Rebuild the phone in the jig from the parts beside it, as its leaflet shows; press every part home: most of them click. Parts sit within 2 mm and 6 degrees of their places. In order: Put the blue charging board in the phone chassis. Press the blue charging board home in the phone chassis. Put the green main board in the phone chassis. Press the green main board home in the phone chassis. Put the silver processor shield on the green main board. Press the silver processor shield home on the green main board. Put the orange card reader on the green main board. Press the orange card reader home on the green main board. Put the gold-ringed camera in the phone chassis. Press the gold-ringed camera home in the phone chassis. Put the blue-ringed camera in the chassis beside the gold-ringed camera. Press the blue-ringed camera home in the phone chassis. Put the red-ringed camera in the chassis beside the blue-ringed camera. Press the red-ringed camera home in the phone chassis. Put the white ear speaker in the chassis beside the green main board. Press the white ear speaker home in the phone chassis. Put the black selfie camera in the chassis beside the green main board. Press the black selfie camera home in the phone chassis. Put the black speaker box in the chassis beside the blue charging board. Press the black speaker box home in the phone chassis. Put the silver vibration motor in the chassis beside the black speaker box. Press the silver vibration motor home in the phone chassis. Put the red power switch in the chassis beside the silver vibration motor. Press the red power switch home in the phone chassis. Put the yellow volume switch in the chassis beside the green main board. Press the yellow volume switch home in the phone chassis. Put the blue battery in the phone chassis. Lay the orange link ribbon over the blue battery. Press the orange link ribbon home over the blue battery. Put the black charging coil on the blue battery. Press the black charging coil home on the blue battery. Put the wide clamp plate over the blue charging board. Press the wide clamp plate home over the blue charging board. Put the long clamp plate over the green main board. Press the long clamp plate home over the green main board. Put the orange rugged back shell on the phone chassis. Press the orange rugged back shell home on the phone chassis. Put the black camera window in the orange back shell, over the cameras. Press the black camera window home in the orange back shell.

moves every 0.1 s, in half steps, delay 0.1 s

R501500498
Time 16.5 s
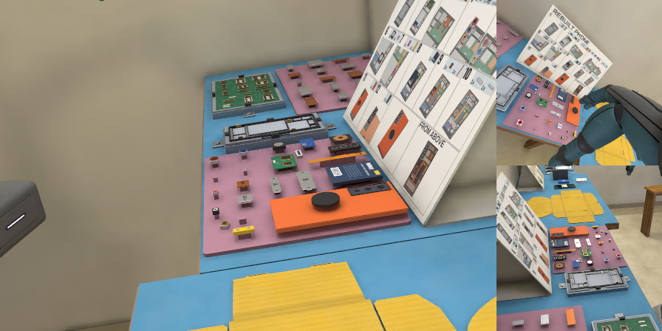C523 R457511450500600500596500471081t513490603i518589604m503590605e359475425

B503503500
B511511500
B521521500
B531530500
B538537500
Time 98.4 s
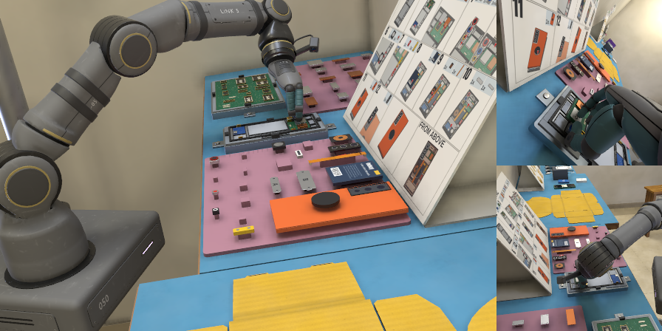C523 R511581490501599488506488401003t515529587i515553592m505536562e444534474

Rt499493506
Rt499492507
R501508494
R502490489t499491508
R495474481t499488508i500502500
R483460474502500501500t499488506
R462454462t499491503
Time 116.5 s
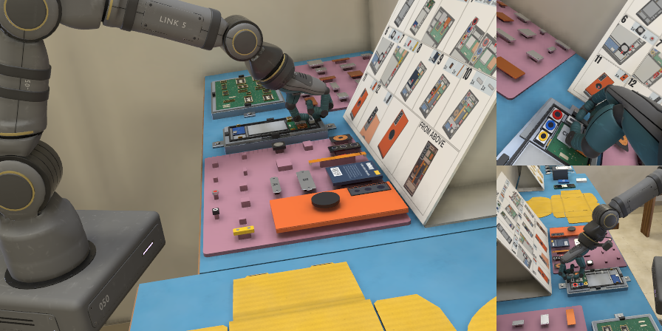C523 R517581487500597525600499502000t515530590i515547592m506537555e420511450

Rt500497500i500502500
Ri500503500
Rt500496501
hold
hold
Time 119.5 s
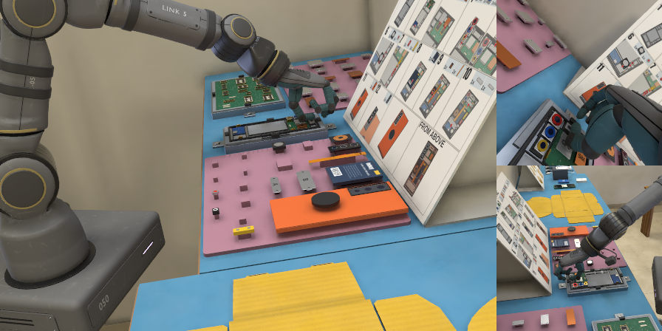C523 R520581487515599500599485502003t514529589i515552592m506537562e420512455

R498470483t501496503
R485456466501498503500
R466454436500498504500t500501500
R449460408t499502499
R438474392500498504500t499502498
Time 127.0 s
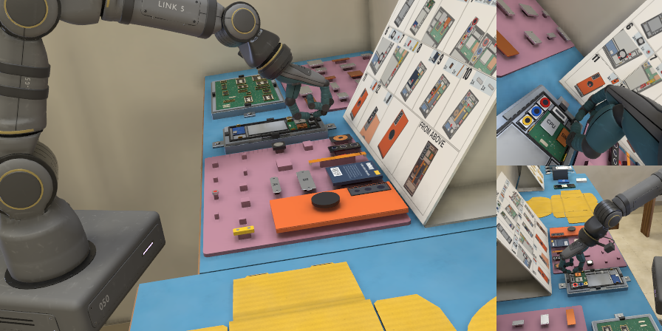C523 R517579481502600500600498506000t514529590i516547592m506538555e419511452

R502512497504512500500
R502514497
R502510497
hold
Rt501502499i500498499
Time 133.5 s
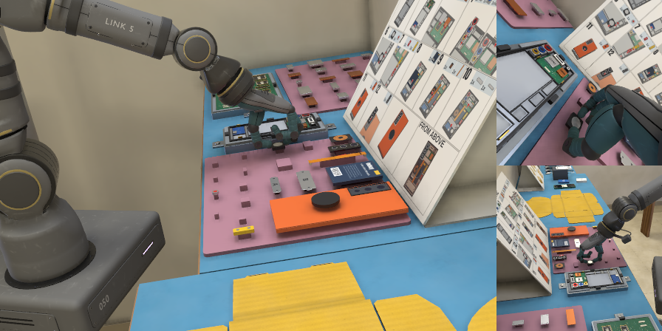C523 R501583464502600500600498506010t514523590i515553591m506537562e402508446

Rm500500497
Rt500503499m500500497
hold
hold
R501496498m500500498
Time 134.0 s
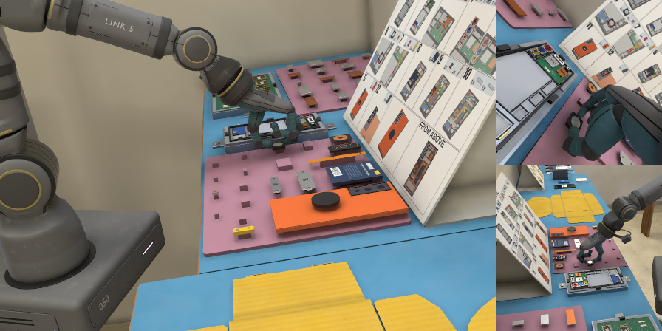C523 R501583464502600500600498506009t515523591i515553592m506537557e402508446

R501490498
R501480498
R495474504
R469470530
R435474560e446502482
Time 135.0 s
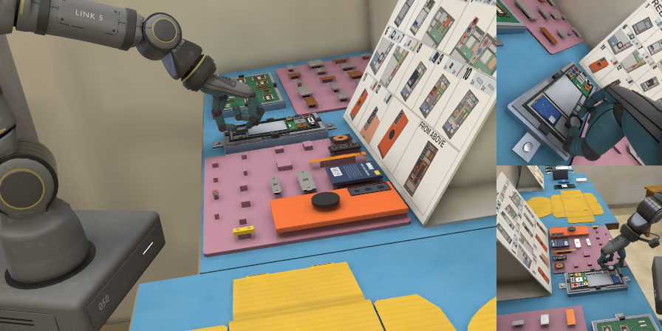C523 R485579479503600499600497506009t514523591i515553592m506537555e390509444

hold
hold
hold
hold
hold
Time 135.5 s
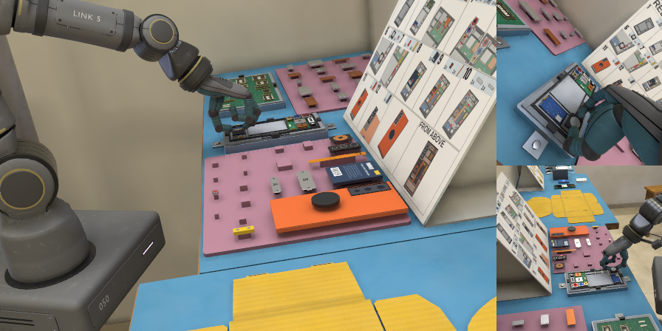C523 R484579480502600500600498506009t514523591i515553592m506537555e389509443

R502498501
hold
hold
hold
hold
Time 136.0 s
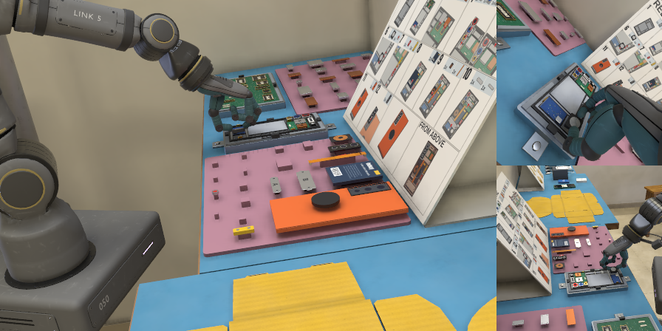C523 R484579480502600500600498506009t514523591i515553592m506537555e389509444

R502504497515500502500
R501508494530500501500
R502510492542500504500
R502510492543500502500
R503510495532500500500
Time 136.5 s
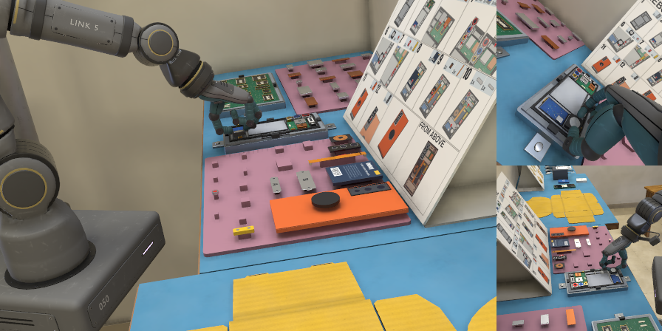C523 R484580480501599516600498506009t514523591i515553592m506537555e389509441

R502510497
R501508498
R501504498502500501500t501502499i500497498
Rt500501500i500499500
Rt500499500i500501500
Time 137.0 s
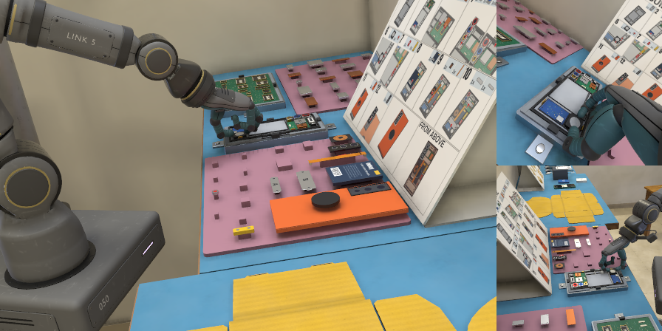C523 R484581480502596527600497506009t515523591i515553592m506537555e389509438

Rt499498500
Rt499497500i500503500
hold
Rt500497501
hold
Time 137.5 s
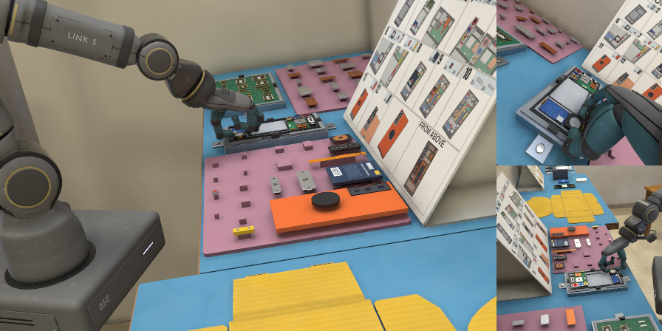C523 R485581480501596527600497506013t514521590i515556592m506537555e389509438

Rt500497501
Rt499497501
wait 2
R500496500492502498500t499498501
R502490501482502494500
R510490503476502490500
R519492504471502490500t500501500i499501500m500500502
R525496505469502489500t501502500m500500504
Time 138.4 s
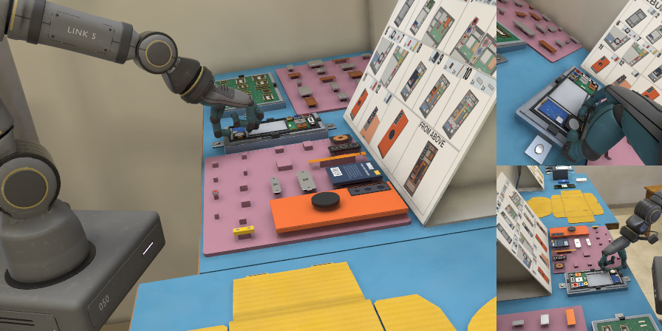C523 R485580480504598519600495505016t513518591i515556592m506537555e388509441

R526498506469502489500m500500505
R520502505477502491500t501502500m500500505
R511506502
R504510498
R499510497
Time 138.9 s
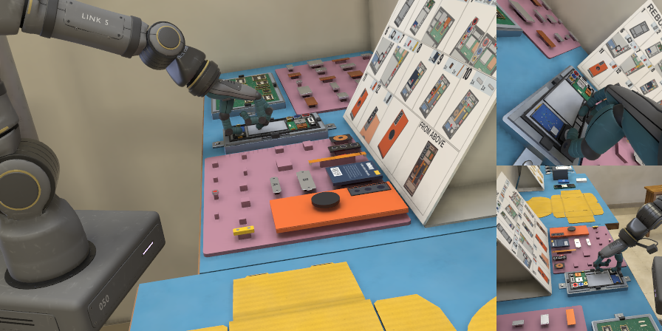C523 R489581481510600501599490505014t514521591i514557592m506537561e392509446

R499510497
hold
Rt500499501
hold
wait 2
Rt500498502
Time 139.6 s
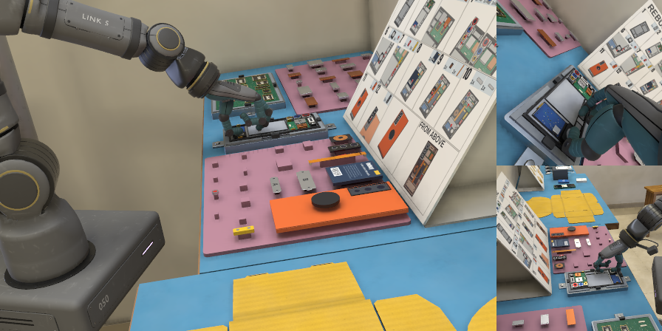C523 R489581481510600500599490505012t514522589i514557592m506537562e392509447

hold
Rt500498503
hold
hold
Rt500497503
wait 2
R504498498
R506488494500496500500t500501502i500497500
R502472480502484501500t501504501i501495500
R495458460501470503500t500503499i500499500
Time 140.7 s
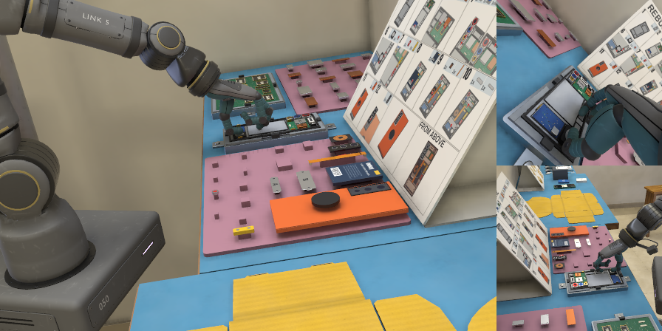C523 R489580481510600500599490506013t514521591i514557592m506537562e392509447

R485456426500460504500t501508496i501494497
R479464397500456504500t500500499i500498500
R473478375500454504500t500501499i501496499
R472490370500452504500t501510495i502488494m500500498
R470502369498452503500t500500501i500499500m499500501e477530412
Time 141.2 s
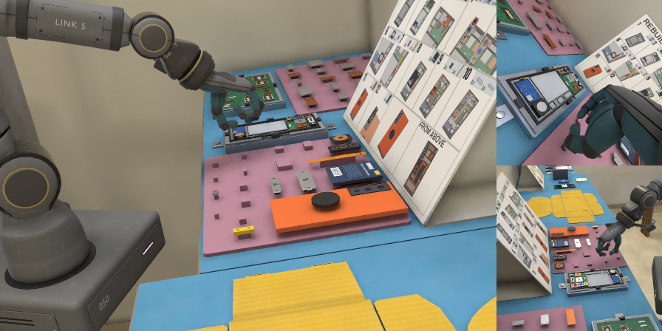C523 R486573466507600502595493530005t515526590i515552591m506537562e385511435

R470508369498452503500t501507497i501494497m499500499e484532417
R469512366497454505500t500495503i499507504m500500502e491534423
R472516370497454505500m500500501
R476520386495454504500i499506503
R481522410495456504500
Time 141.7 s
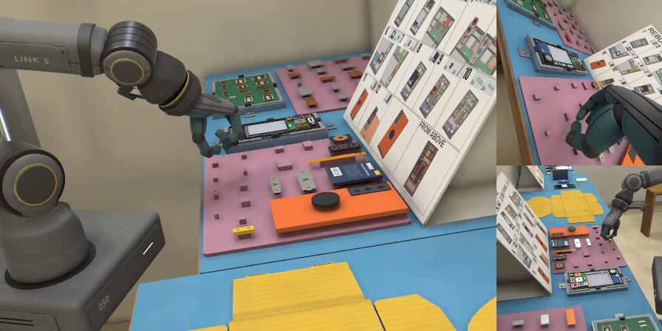C523 R479574439504600503580495560001t515529589i516549591m505537562e381517418

R488518445496468502500
hold
hold
hold
R501500498
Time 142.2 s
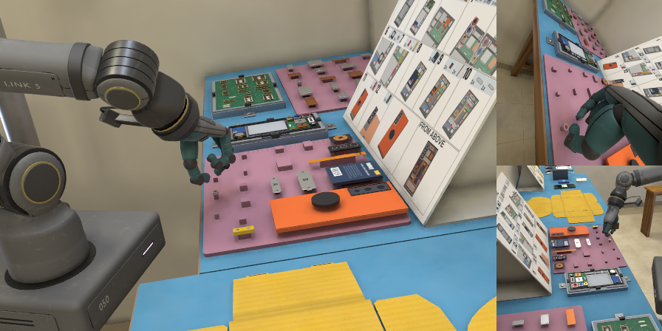C523 R476577428502600502566497575005t515527591i515552592m505537562e383521411

hold
R501508498
R501522498
R500532500
R500530500
R500524500
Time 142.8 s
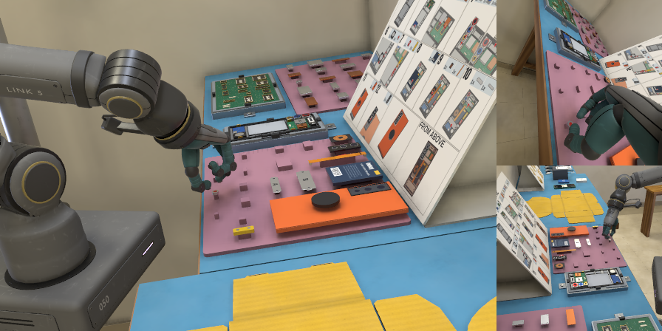C523 R476581427502600502566497575005t515527591i515552592m505537562e384521411

R501514498
R503508499
hold
hold
R500500500
Rt499506500i500495500
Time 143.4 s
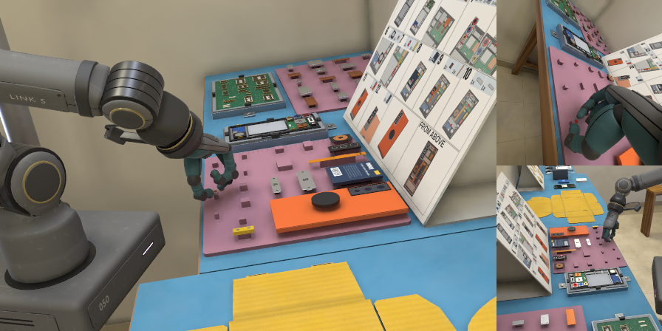C523 R476583427502600502566497575005t515527591i515552592m505537562e384521411

hold
Ri501495500
Rt500499499i500499499
Rt501501498i501498498m500500498
Ri500498498m500500497
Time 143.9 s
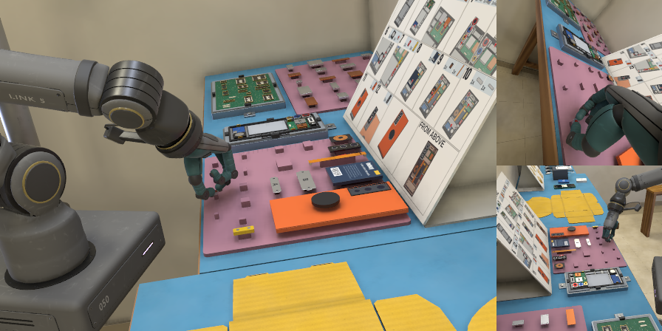C523 R476583427502600502566497575000t514530591i515548592m505537562e384521411

Rt501502499i500498499
Rm500500497
hold
hold
R501494498m500500499
R501488498
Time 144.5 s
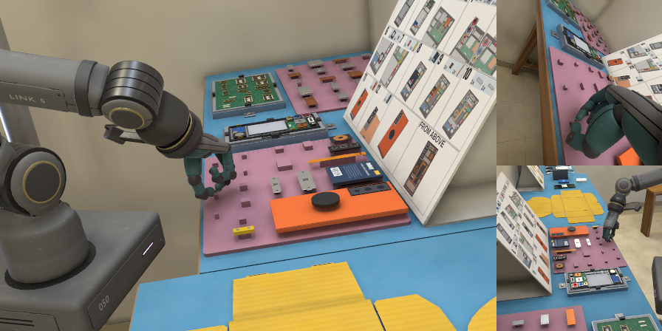C523 R476583427502600502566497575000t515530590i515548591m505537558e384521411

R501480498
R501474503
R504464516
R509456536
R520460569
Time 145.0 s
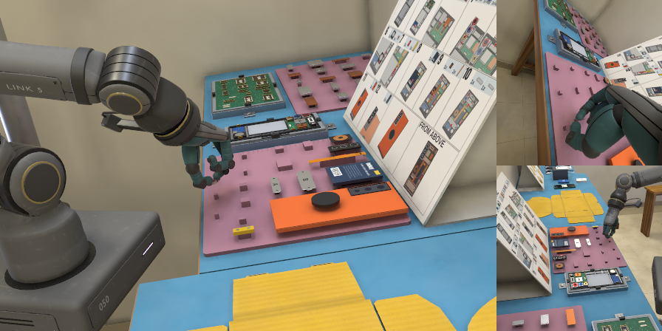C523 R476578429502600502566497575000t515530590i515548591m505537558e384521412

R527472597
R532488616
R533502623500500500500
R532510625
R530514627
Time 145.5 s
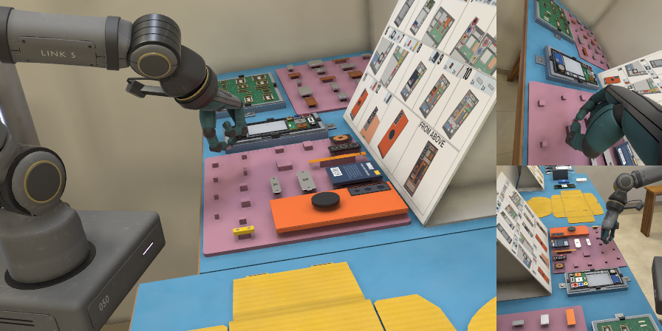C523 R482574449501600501566498575000t515530590i515548591m505537558e389516417

R532516628
R533516623
R528520607e549482554
R522522582
R513516549
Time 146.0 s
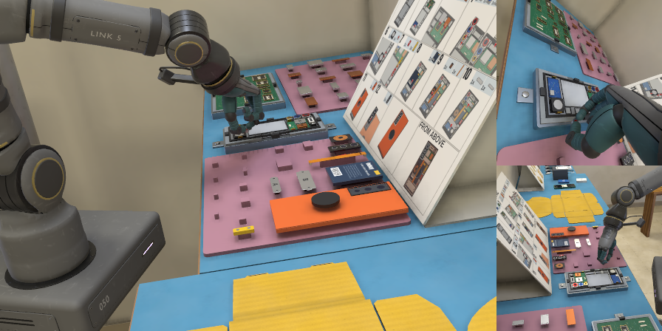C523 R489578474501600501566498575000t515530590i515548591m505537558e400511429

hold
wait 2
R501500498
hold
R501504498502500504500
R501510498505500507500
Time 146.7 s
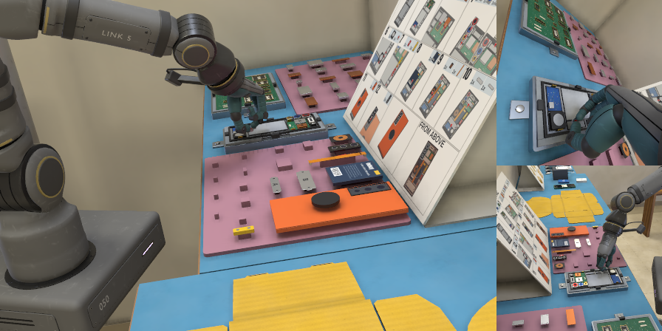C523 R490579478502600502566498575000t515530590i515548591m505537558e403510432

R504512498507500508500
R504512498
R501510498
R501506498
Rt500501500i500499500
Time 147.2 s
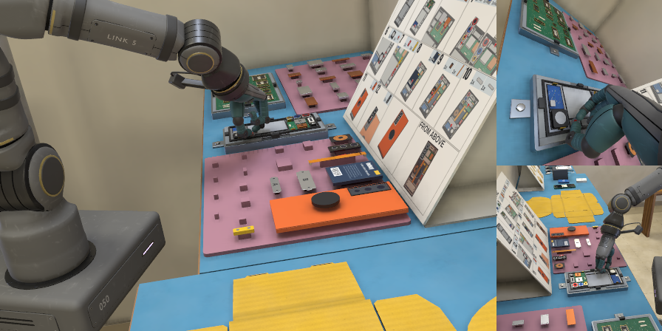C523 R490581478498600505566498575000t515530590i515548591m505537558e405510434

Rt500500501i500499500
Rt500499500i500501500
Rt500498500i500502500
Rt500497500i500503500
hold
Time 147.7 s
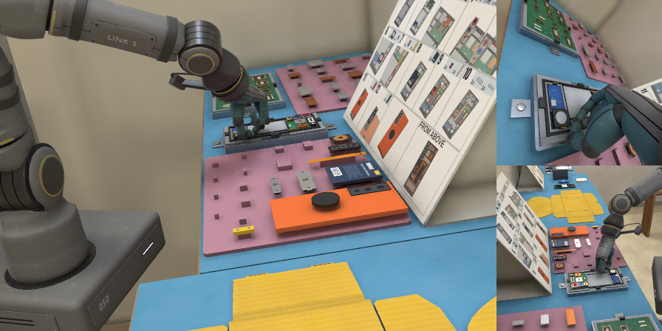C523 R490582478498600505566498575000t515530590i515549591m505537558e405510435

hold
Rt500498501
Rt500498501
hold
Rt500498501
Rt500498501
hold
Rt500498501
hold
R499496497502500497500
R500492500505500491500
R507492508509500484500
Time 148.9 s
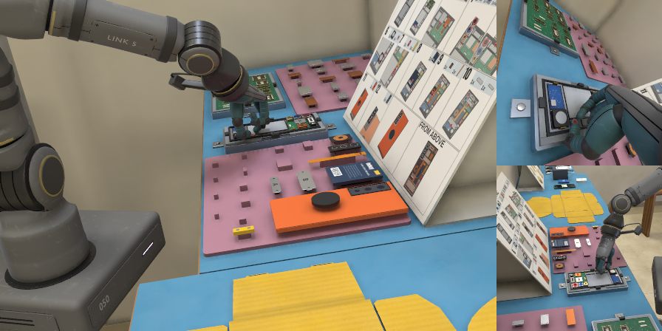C523 R490582478498600505566497575005t515527590i515551592m505537558e405510434

R514494520512502479500t500501500m500500501
R514500520510500483500i500501500m500500503
R507504511m500500504
R503508502
R499510497501500498500m500500502
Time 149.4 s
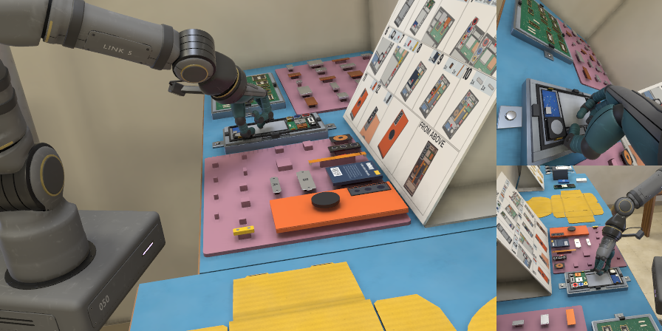C523 R493581481509599511565486574004t515527590i515552592m505537561e405511429

R499510497
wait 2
Rt500498503
Rt499497503
hold
R502502501t499497504
R503492502t500496504
R512478495499508502500t499493504i499503500
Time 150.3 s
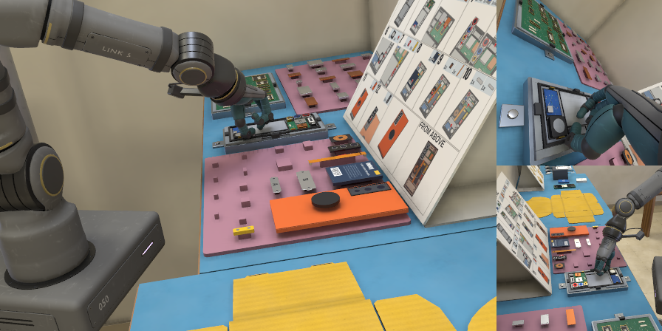C523 R492582481509599511565485574003t515529589i515552592m505536562e405511429

R523464484496524502500t499493503
R543458458495536504500t500496500
R567466433494544506500t501500498
R588484412496548507500t501502498
R599498402496548507500
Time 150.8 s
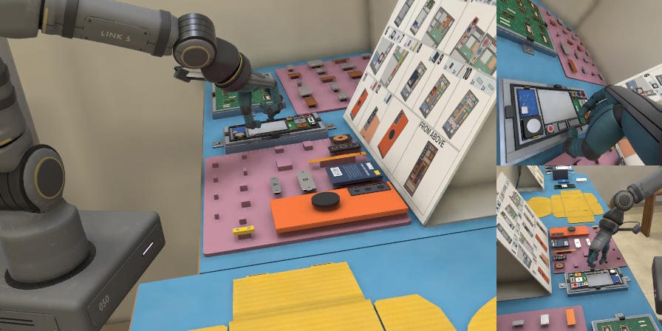C523 R498576476509599507577489563011t514522592i514555592m505537562e403509435

R602504397494548506500
R604508396495548504500
R595516405495548504500
R579526421496548507500
R556524444497540505500
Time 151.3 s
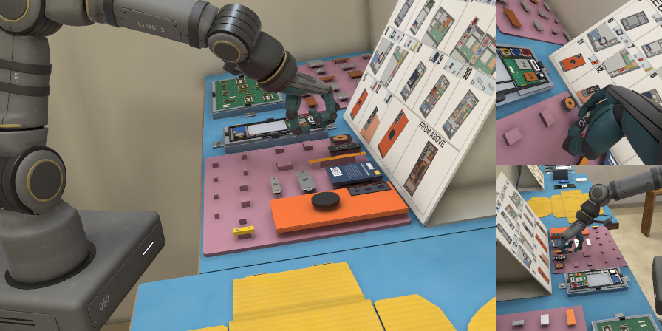C523 R518576455505600502594495533009t515524591i514555592m505537562e418513461

R530516469
R513506486500512500500
hold
hold
hold
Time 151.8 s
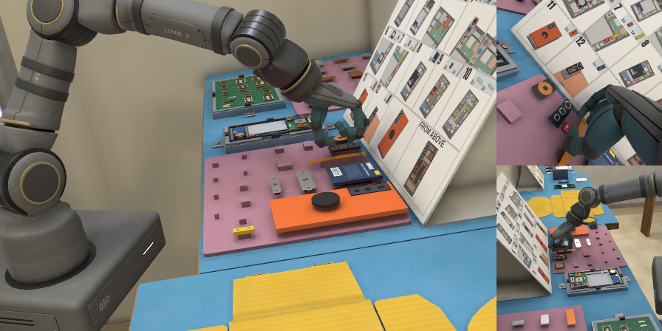C523 R525579448502600500599498516009t515524591i514555592m505537562e426517466

R499514497
R499528497
R499532497
R501528498
R501518498
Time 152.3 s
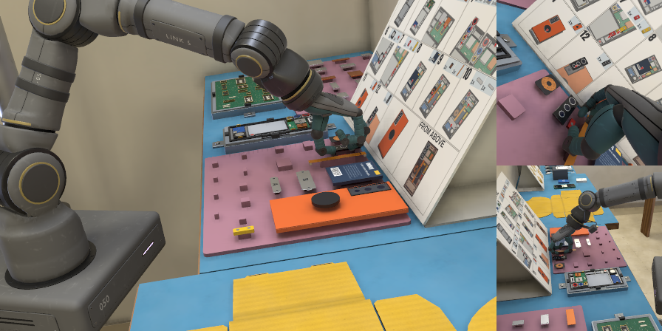C523 R525583448502600500599498516009t515524591i514555592m505537562e427517466

R501512498
hold
hold
hold
Rt500502500i501497500
Rt500504500i501495500
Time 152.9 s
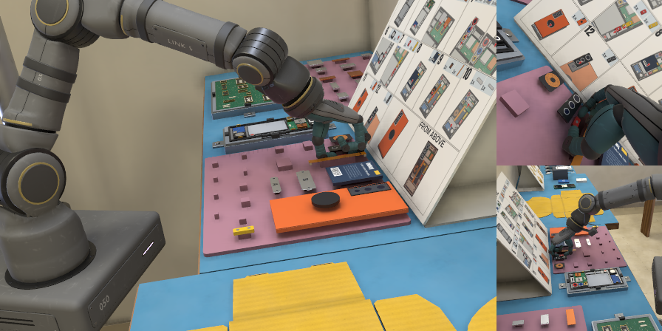C523 R525585448503600500599497516009t515524591i514555592m505537562e428518466

hold
Rt500503500i500495500
Rt500499499i500499499
Rt500501498i500497498m500500499
Rm500500497
Rt500503499i500497499
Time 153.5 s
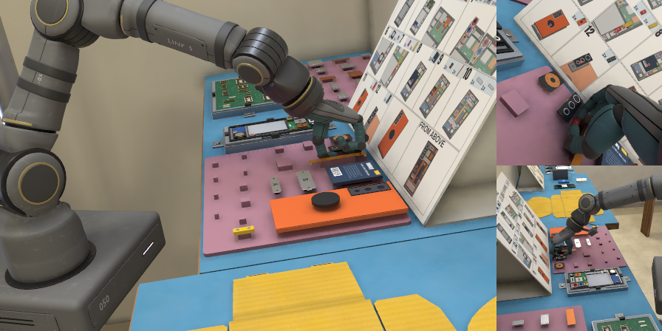C523 R525585448503600500599497516005t515526591i515550591m505537562e428518466

Rm500500497
Rt500503499m500500497
Ri500497499
Rt500504499m500500497
Ri501496499
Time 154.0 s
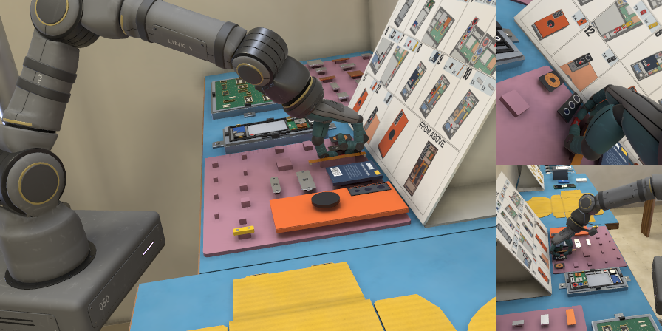C523 R525585448503600500599497516004t515526590i515550591m505537557e428518466

hold
Re498492480
Re496486463
Re493482452
Re493484452
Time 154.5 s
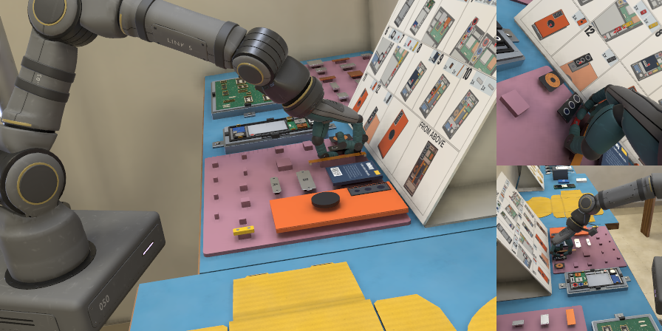C523 R525585448502600500599498516004t514526590i516550592m505537555e427517464

R501500498500498500500e494488455
R501496498e494490462
R501490498e495494474
R501482498500500500500
R500476500
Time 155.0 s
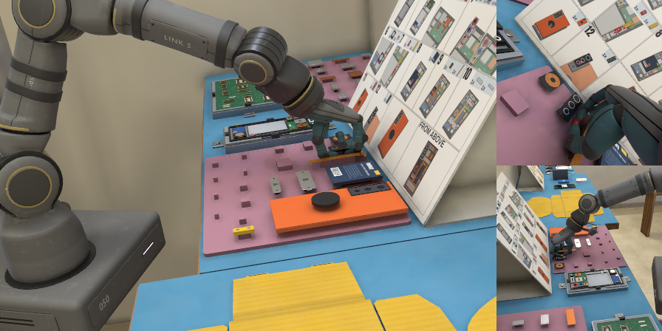C523 R525585448502600500599498517004t514526591i516550592m505537555e426514455

R494468506500502500500
R481458517500504500500
R463454536500506500500
R440456560500506500500
R422470578500506500500
